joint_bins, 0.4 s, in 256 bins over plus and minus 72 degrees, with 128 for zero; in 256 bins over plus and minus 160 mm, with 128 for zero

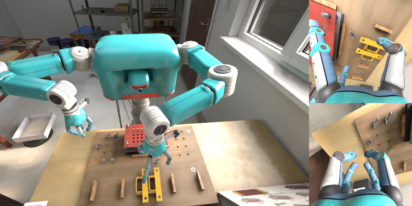R joints 73 77 -65 135 94 -86 53, 338 -268 145, 0 0 -100, 93 36 0, 28, tips 0 -21 123, 21 0 124, 0 21 123, -21 0 123. L joints 97 28 -83 78 -82 82 131, 495 35 137, 0 0 -100, 47 88 0, 93, tips 0 55 124, 96 0 108, 0 -51 123, -97 0 108. Torso joints 378. Base. Camera 767 -1 671, -73 10 -67, 12 99 1

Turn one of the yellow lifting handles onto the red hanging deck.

128 128 128 128 128 128 128 57 128 128 128 128 128 128 128 128 128 128 128 128 128 123 127 109 130 129 139 135 128 120 128 128 128 128 128 139 128 128 128 128 128 128 128 128
